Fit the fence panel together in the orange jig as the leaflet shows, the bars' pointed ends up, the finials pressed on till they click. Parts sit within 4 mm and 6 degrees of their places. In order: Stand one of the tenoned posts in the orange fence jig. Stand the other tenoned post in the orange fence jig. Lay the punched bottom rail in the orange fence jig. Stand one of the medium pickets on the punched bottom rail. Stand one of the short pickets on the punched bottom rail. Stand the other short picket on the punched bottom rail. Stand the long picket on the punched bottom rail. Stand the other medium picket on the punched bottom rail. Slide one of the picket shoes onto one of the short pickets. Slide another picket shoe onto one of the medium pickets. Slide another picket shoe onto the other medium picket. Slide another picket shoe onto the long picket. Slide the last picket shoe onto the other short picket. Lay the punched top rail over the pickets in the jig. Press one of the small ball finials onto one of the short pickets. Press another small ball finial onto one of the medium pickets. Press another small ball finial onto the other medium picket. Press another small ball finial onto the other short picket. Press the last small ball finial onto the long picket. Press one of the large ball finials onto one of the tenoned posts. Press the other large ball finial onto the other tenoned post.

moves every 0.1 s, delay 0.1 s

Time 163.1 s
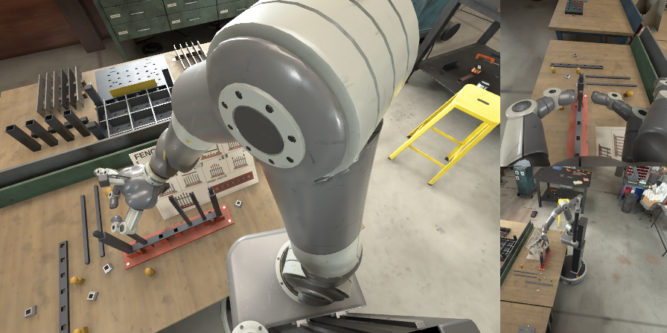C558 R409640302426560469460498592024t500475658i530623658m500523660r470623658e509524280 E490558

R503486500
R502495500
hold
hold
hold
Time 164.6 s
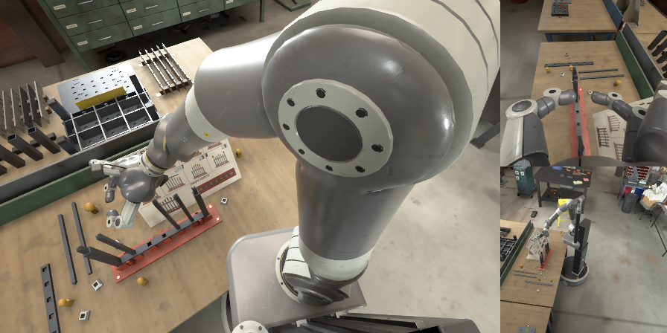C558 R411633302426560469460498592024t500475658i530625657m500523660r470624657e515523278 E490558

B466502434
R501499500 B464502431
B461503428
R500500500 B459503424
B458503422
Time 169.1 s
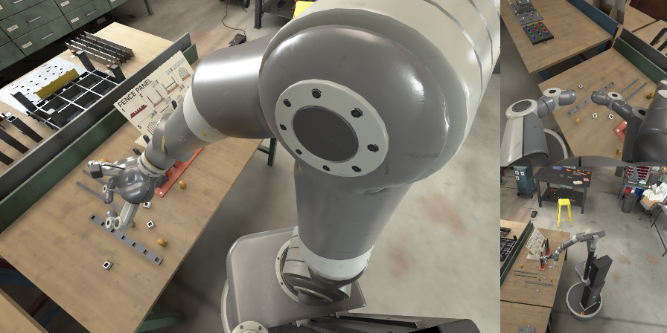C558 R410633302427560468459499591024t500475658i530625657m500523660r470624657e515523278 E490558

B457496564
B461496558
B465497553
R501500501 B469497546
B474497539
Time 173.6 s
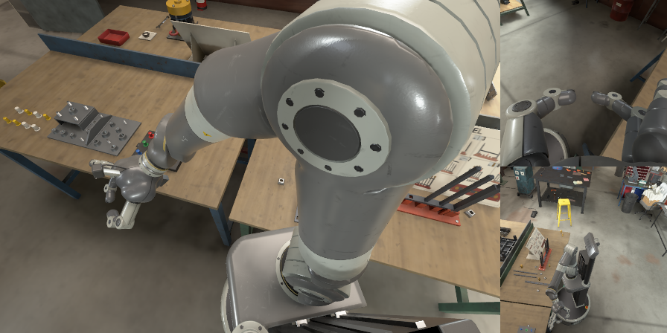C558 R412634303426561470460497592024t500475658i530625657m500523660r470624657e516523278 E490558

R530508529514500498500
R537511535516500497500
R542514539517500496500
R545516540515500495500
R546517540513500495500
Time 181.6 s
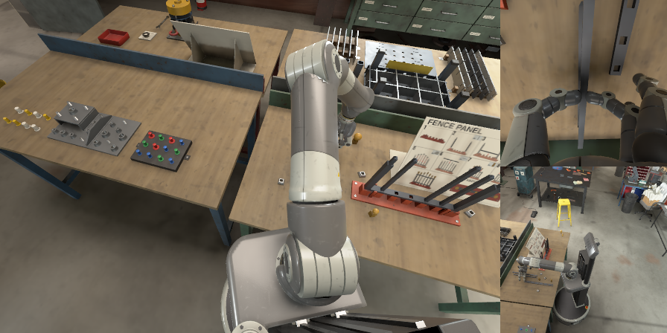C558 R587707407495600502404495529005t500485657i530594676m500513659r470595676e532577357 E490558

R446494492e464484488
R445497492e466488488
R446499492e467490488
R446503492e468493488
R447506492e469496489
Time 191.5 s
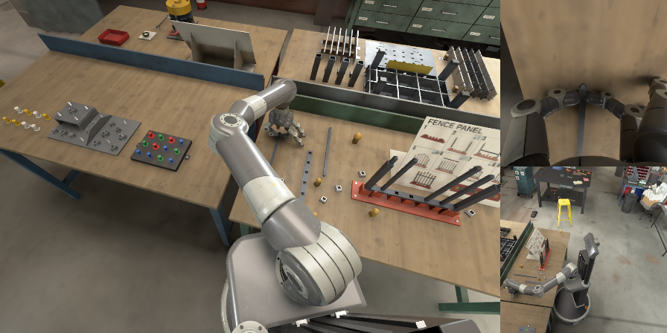C558 R535722432505600498596495471005t500483657i530614666m500512659r470614666e482624353 E490558

Ri500492505r500492505
R499499500i500492505r500492505
R499491500501500501500i500492505r500492505
R499480499502500501500i500492505r500492505e493489496
R500468498503500500500i500491504r500494503
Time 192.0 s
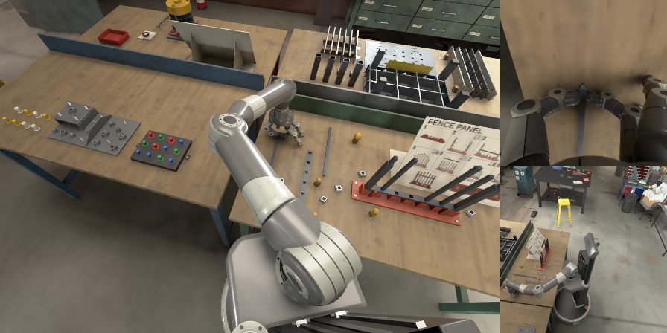C558 R535721432506600499596494471005t500483657i530605671m500512659r470606671e482623352 E490558

R500460498504500499500
R500453498505500499500
R499449498506500498500i500498501r500497501e484471487
R500448498507500497500e482476484
R499448497509500497500r500496502
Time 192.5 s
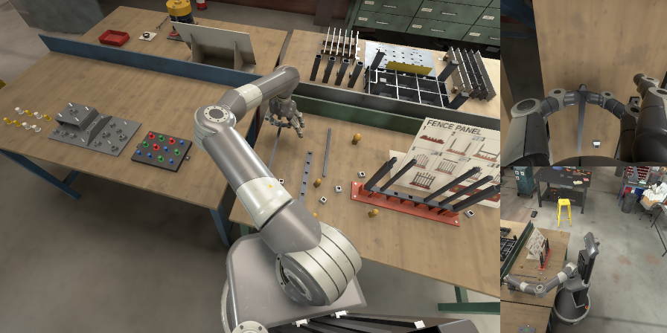C558 R535699432508599508596495471005t500483657i530596675m500512659r470599675e473610347 E490558

R499448498511500497500
R500449497512500496500e480479477
R500451497513500496500e479485475
R499454498515500495500e478487472
R499460498516500495500e479493473
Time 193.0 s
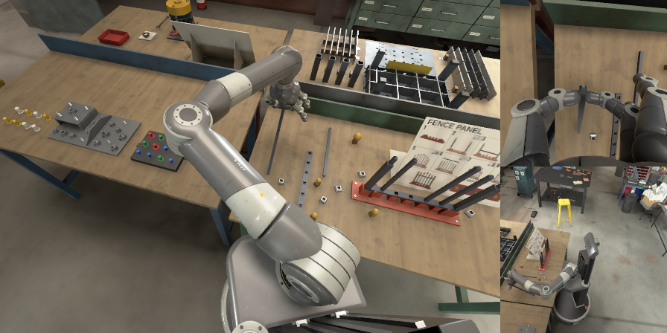C558 R535671431514594530595496470005t500483657i530595676m500512659r470595676e462598334 E490558

R499465498516500495500
R500470498515500495500
R500471498514501496500
R500470499511501497500
R502470499506501498500
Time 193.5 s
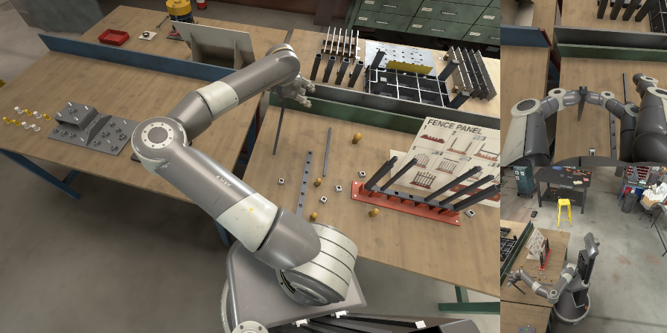C558 R535652430522580556595496469005t500483657i530595676m500512659r470595676e451597320 E490558

R512476495502503499500e500495498
R524484489501507499500
R535490483501510500500
R542492480501512500500
R546494478501513499500
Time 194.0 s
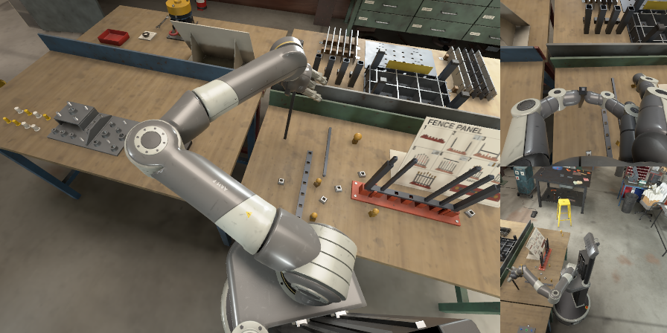C558 R544640426529575559591496460005t500483657i530595676m500511659r470595676e451595319 E490558

R546495478502514498500
R546495477502514499500e507509514
R545494476501514499500
R546494476501514499500
R545495475501514498500
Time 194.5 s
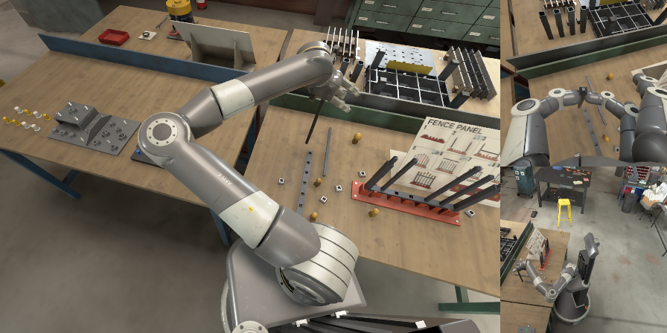C558 R570638413545573552578497437005t500483657i530595676m500511659r470595676e455597326 E490558

R544495475501514498500
R543494474501514498500
R543494472502514498500
R543495471502514498500e517508519
R542495470501514498500e518510520
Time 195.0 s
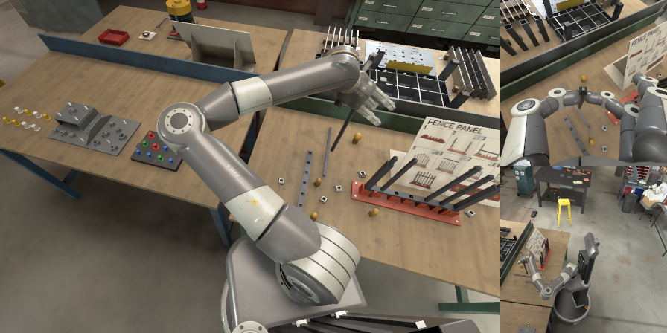C558 R595635399559570540559497419005t500483657i530595676m500511659r470595676e463599335 E490558

R541494469501514498500
R540494468501515498500
R539494467500515498500
R537494466500515498500
R536494464501515498500
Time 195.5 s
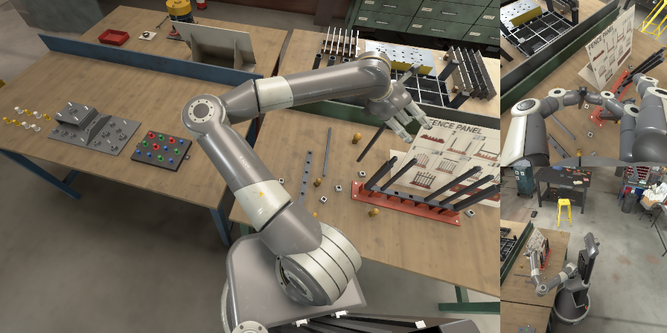C558 R618632381570568524535497406005t500483657i530595676m500511659r470595676e474602346 E490558

R535494463501515497500
R534494462500515497500e525512517
R533493462500516497500e527514517
R532493461500517497500e529512516
R531494460500517497500e532511515
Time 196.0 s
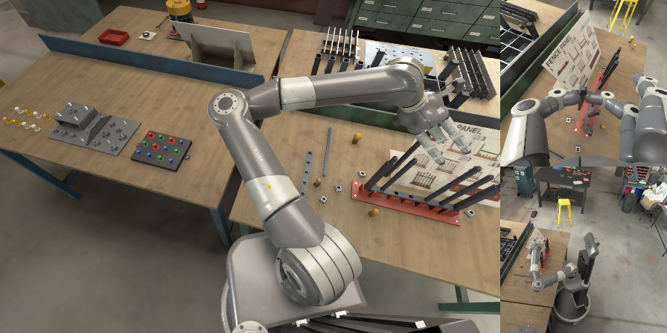C558 R637629360577564503506498400005t500483657i530595676m500511659r470595676e488607355 E490558

R529494461500516497500e532513514
R524496469500513498500
R518499478500510498500
R513501485499508498500
R510502489499506499500
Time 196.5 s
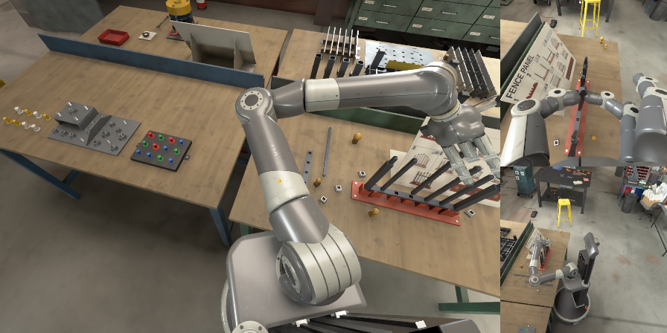C558 R651627342577561483479498402005t500483657i530595676m500511659r470595676e503612362 E490558

R507505494500504499500
R505506498500503499500
R503505500
hold
R500501499
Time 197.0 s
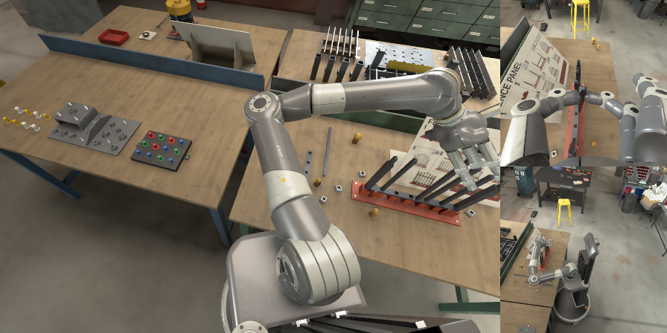C558 R656630338576560476472498404005t500483657i530595676m500511659r470595676e508616363 E490558

hold
hold
hold
hold
R499499502
R498500504
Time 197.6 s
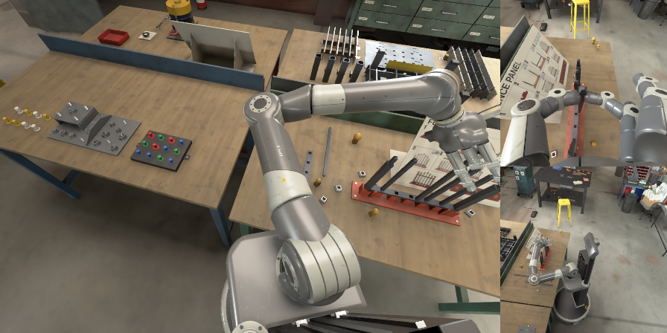C558 R656631338576560476472498404005t500483657i530595676m500511659r470595676e508616363 E490558

R498500505
R498500504
R498500503
R498500504
R498501504
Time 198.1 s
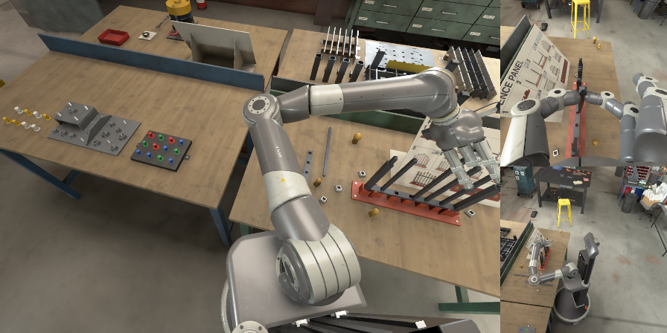C558 R655631341576560476472498404005t500483657i530595676m500511659r470595676e507617363 E490558

R498501504
R498500504
R498500504
R498501503
R499503501
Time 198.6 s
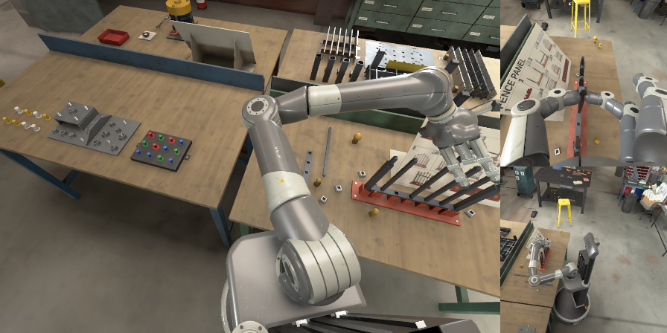C558 R654632343576560476472498404005t500483657i530595676m500511659r470595676e507618363 E490558

R500503500
R500503500
R499502500
R499502500
R501502499500501501500
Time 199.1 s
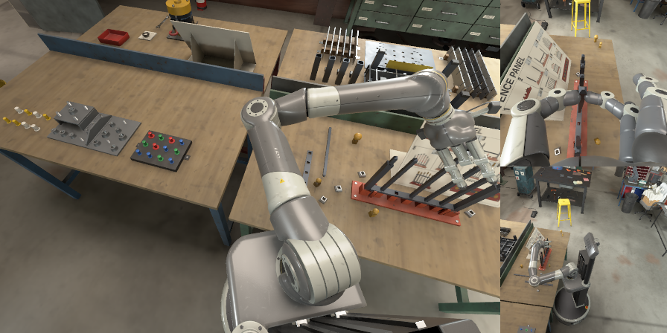C558 R654634343576560476472498404005t500483657i530595676m500511659r470595676e506620363 E490558

R504502499
R505501499501501502500
R504501499
R504500499501500502500
R504501499500500502500
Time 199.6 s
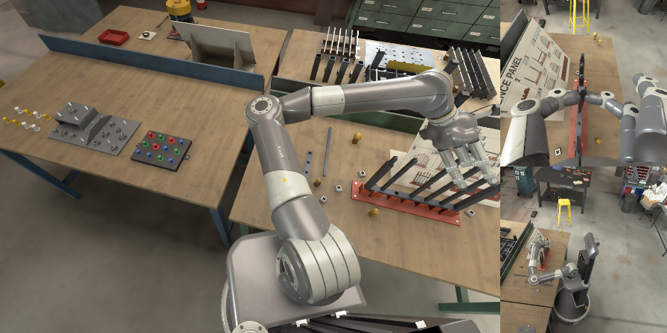C558 R656636342574562476470498405005t500483657i530595676m500511659r470595676e509619364 E490558

R504501499500501502500
R504501499
R502502499
R500504500
R499505500
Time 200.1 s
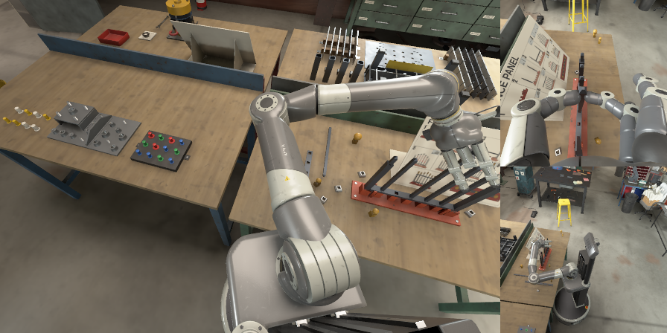C558 R658637342572564475470497405005t500483657i530595676m500511659r470595676e512617364 E490558

R500504500
R500504500t500515491m500478487
R500504500
R499504500
R499504499
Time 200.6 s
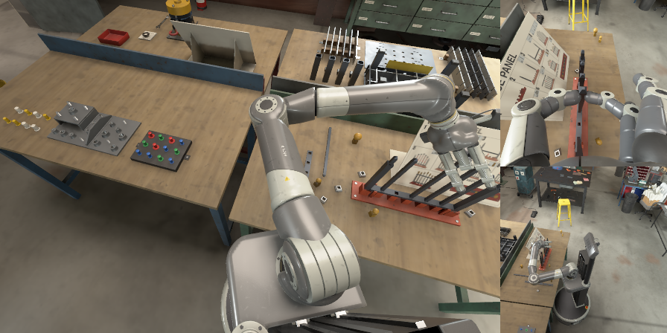C558 R658640342572564475470497405005t500483657i530595676m500512660r470595676e512619364 E490558

R500505499e502506500
R500505500
R500504500
R499504500
R499504500
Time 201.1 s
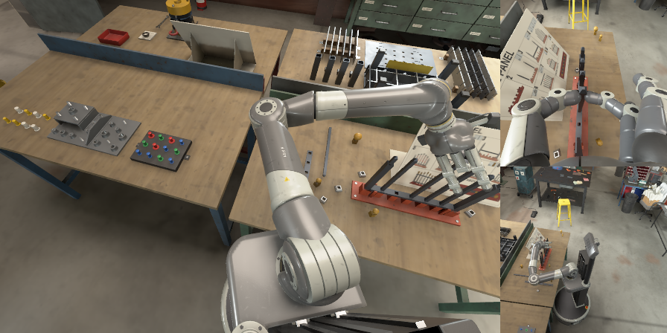C558 R658643342572564475470497405005t500483657i530595676m500512660r470595676e512621364 E490558

R500504500
R500504500
R500504500
R499502500
hold
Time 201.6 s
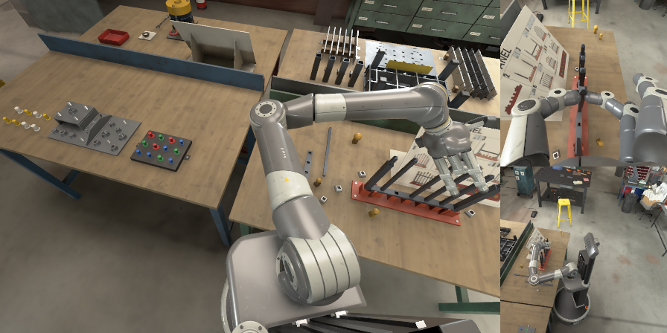C558 R658646342572564475470497405005t500483657i530595676m500512660r470595676e511623364 E490558

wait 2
R500500500t500507496m500488494
R500499500t500499500m500499500
Rt500498500m500501500
Rt500497500m500502500
Rt500497499m500503499
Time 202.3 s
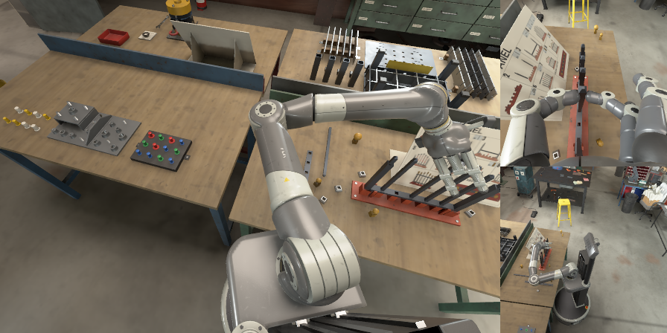C558 R658645342573564475470497405009t500481658i530595676m500513661r470595676e511623364 E490558

Rt500492501i500509496m500509499r500508496
Rt500493500i500517491m500509499r500517491
R498496500501501501500t500496500i500517490m500507500r500518489
R495489502503504502500t500499500i500516489r500515490
R488480505505508503500t500501500i500514489r500511491
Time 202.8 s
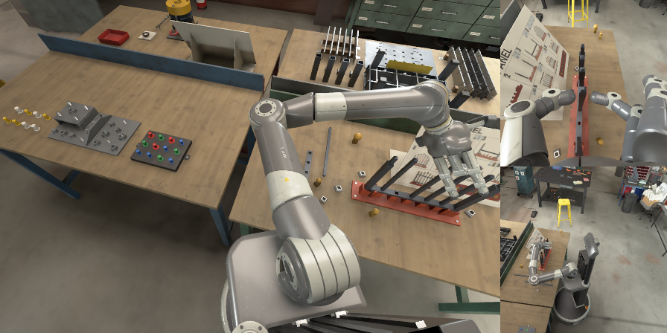C558 R657644342572565475468498405024t500474657i530610668m500522660r470611668e511622364 E490558

R479472507507512504500i500511492r500511491
R468473512509516505500i500507495r500508493
R458481516511520507500i500503497
R452495519512523508500i500501499r500503498e491488497
R450509521512524509500i500501499e490494497
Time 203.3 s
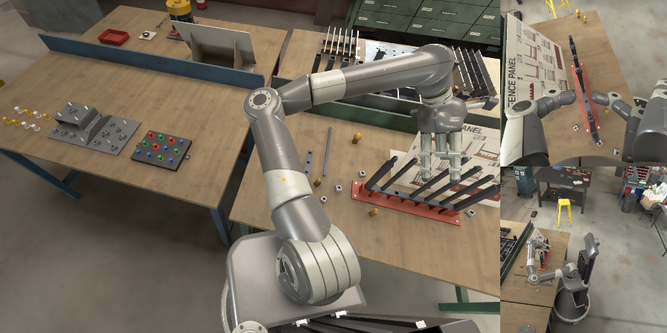C558 R640633349557576469443510419024t500475658i530623659m500523660r470624657e508612363 E490558

R452522522512523509500i500504496e489500497
R454531522512522508500
R456537521512522508500i500503497
R459542520512521509500i500504496
R462544519512520509500
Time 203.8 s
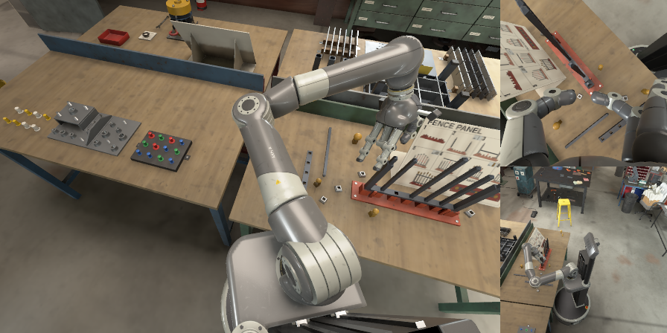C558 R615648360533589469413515453024t500475658i530622659m500523660r470625657e501615361 E490558

R464547519511519508500
R466549518510518507500
R468551518510517507500
R471553516510516507500
R473555515509514506500
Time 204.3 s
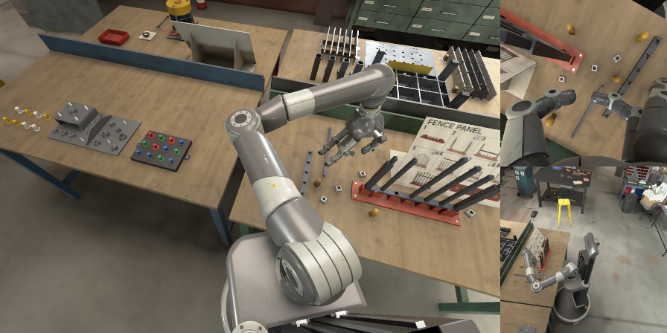C558 R596674370512597479401510488024t500475658i530622659m500523660r470625657e495626359 E490558

R475556514509514505500
R478556513509514505500e495546486
R482553511509514506500
R487546508509514506500i500504496
R492534504509512505500e499519492
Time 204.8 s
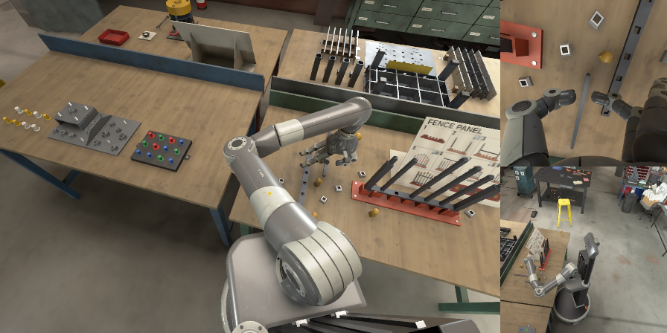C558 R584704378500600493401501516024t500475658i530622659m500523660r470625657e491649352 E490558

R497522501507509504500e499506497
R499512500504506502500
hold
hold
hold
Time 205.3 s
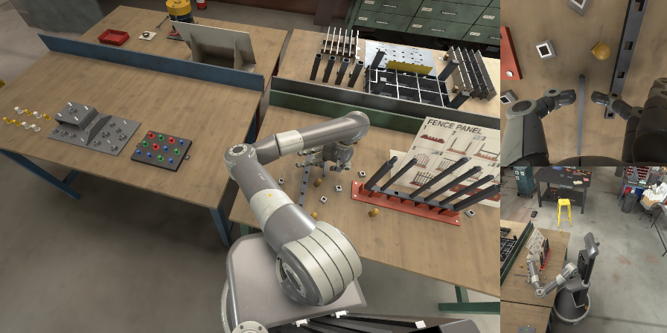C558 R582712379495600501404495528024t500475658i530622659m500523660r470625657e491655350 E490558

R500507499e499497501
R501513497e499497501
R500517497e499499500
R500519499501500500500e499498500
R500517500
